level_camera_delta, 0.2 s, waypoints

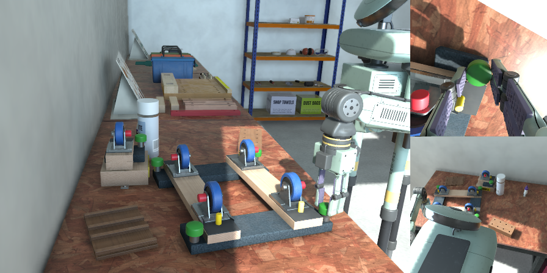R 311 441 853, -1 100 -2, 55 -1 -84, 37. Base. Camera 513, 1 31 95, 100 -3 0

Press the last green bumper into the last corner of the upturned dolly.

R499512500501500499491 B500500500
